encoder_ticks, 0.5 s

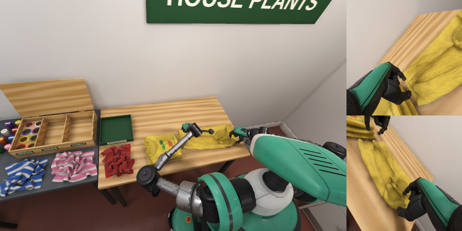R joints 52 80 -60 139 48 -57 45, 405 -188 78, 1 0 -100, 93 38 1, 22, tips 15 21 124, 15 73 126, 6 44 74, -10 40 66, -21 39 60. L joints 58 47 -56 121 41 -83 46, 488 119 92, -3 6 -100, -97 25 4, 18, tips 15 -24 125, 15 -70 125, 7 -43 75, -10 -41 66, -21 -39 60. Torso joints 232. Base. Camera -17 449 971, 60 -24 -76, -25 -96 10
2639,2953,1370,3633,2595,1402,2555,22,15,21,124,15,73,126,6,44,74,-10,40,66,-21,39,60,2705,2587,1407,3422,2514,1108,2568,18,15,-24,125,15,-70,125,7,-43,75,-10,-41,66,-21,-39,60,232,0,0,2048

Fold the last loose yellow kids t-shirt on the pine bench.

2601,2956,1348,3629,2526,1426,2596,24,15,20,124,15,74,126,6,44,74,-10,40,66,-21,39,60,2705,2587,1407,3422,2514,1108,2568,18,15,-23,125,15,-70,125,7,-43,75,-10,-41,66,-21,-39,60,232,0,0,2048
